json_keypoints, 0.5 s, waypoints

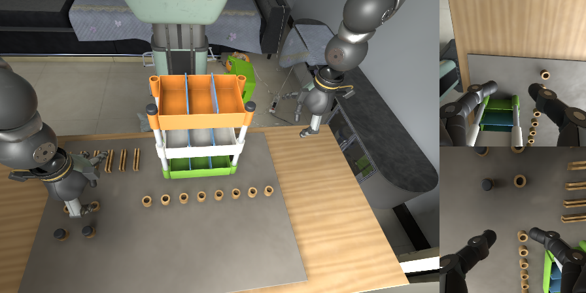R 543 -226 934, -6 0 -100, -100 0 6, 41, tips 0 -30 145, 23 103 129, 0 28 146, -23 103 129. L 401 337 987, 0 0 -100, 100 -1 0, 38, tips 0 29 145, 23 -103 129, 0 -27 147, -23 -102 129. Base. Camera 778 10 1458, -55 14 -82, 12 99 9
{"right": {"points": [550.7, -227.0, 1053.3, 573.7, -226.5, 931.7, 513.2, -226.5, 935.4], "thumb": [0.0, -30.0, 144.7], "index": [23.0, 102.8, 128.8], "middle": [0.0, 28.4, 146.2], "ring": [-23.0, 103.0, 128.9]}, "left": {"points": [400.6, 336.8, 1106.8, 429.8, 336.5, 986.8, 371.5, 337.1, 986.8], "thumb": [0.0, 29.1, 145.1], "index": [23.0, -103.1, 128.6], "middle": [0.0, -26.9, 147.0], "ring": [-23.0, -102.3, 129.1]}, "base": [0.0, 0.0, 0.000]}

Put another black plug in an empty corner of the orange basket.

{"right": {"points": [597.3, -277.8, 949.0, 620.5, -278.4, 827.3, 559.5, -277.9, 831.0], "thumb": [0.0, -30.7, 145.4], "index": [23.0, 102.6, 129.3], "middle": [0.0, 29.0, 146.1], "ring": [-23.0, 103.0, 129.0]}, "left": {"points": [400.7, 337.0, 1106.7, 429.6, 336.6, 986.7, 371.6, 337.2, 986.7], "thumb": [0.0, 29.0, 145.2], "index": [23.0, -102.4, 129.0], "middle": [0.0, -27.0, 147.0], "ring": [-23.0, -102.1, 129.4]}}
